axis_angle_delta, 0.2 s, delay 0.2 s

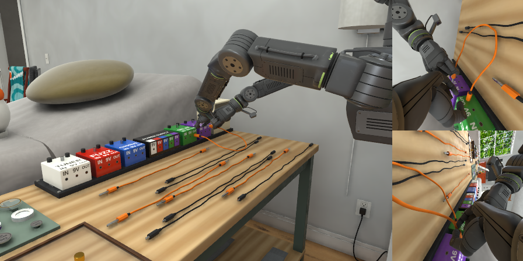R 668 -86 835, 64 0 -77, 1 100 0, 0, tips 14 30 91, 16 45 92, 6 36 57, -8 35 50, -18 34 45. L 687 0 853, 64 0 -77, 1 100 0, 8, tips 14 -25 91, 15 -54 92, 6 -37 62, -8 -34 55, -18 -33 50. Base. Camera -12 930 1135, 59 -77 -25, -79 -61 -1

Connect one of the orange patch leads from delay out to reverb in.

right position: 0.0 1.4 -3.1; rotation: 0.76 0.35 -0.55 0.2; thumb: 0.0 0.4 -0.2; index: 0.0 -0.3 -0.2; middle: 0.0 0.0 0.0; ring: 0.0 0.0 0.0; little: 0.0 0.0 0.0
left position: -0.1 3.5 0.7; rotation: -0.09 -0.03 1.00 0.3; gripper: 0.7; thumb: 0.0 0.0 0.0; index: 0.0 0.0 -0.1; middle: 0.0 0.0 0.0; ring: 0.0 0.0 0.1; little: 0.0 0.0 0.0
base: 0.0 0.0 0.0
